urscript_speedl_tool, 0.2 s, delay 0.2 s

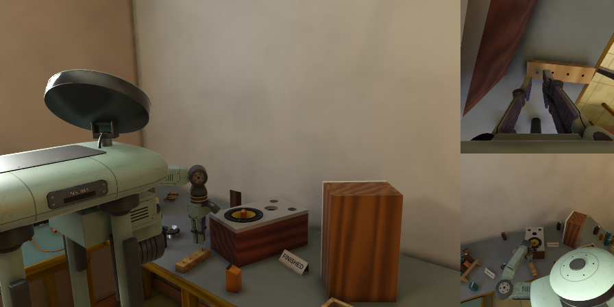R -131 619 1376, -1 100 0, -50 0 -87, 20. Base. Camera 701, -1 21 98, 100 3 0

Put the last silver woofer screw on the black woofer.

speedl(in_tool([0.000, 0.000, 0.060, 0.00, 0.00, 0.00]), a=5)
rq_move(221)
set_base([0.000, 0.000, 0.00])
